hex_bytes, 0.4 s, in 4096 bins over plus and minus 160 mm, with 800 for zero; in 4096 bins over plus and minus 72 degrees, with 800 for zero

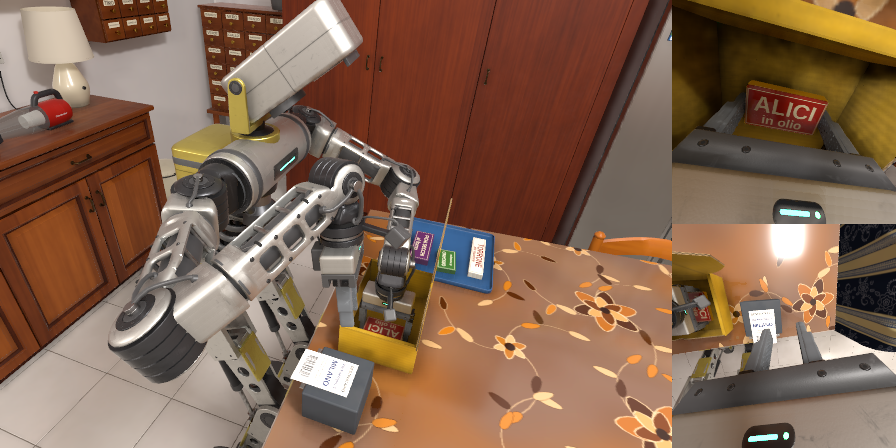R 40 455 461, 13 97 -20, -17 -17 -97, 34. L 147 734 680, 0 100 0, -94 0 34, 95. Base. Camera 751, 2 54 84, 100 -4 0

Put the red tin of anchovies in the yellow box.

800800800800800800B108038027ED800800800012800800800
